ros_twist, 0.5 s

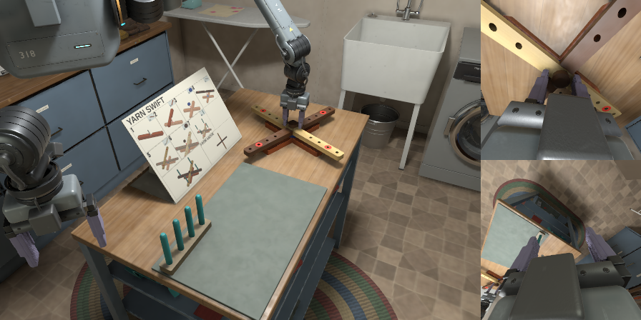R 660 -10 330, 0 0 -100, 0 -100 0, 94. L 99 700 75, 0 0 -100, -67 -74 0, 47. Base. Camera 1119 132 789, -75 26 -61, 35 94 -3

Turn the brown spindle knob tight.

right_twist: {linear: {x: 0.000, y: 0.000, z: 0.000}, angular: {x: 0.00, y: 0.00, z: 0.00}}
right_gripper: {position: 0.094}
left_twist: {linear: {x: 0.000, y: 0.000, z: 0.000}, angular: {x: 0.00, y: 0.00, z: 2.22}}
left_gripper: {position: 0.047}
cmd_vel: {linear: {x: 0.000, y: 0.000}, angular: {z: 0.000}}
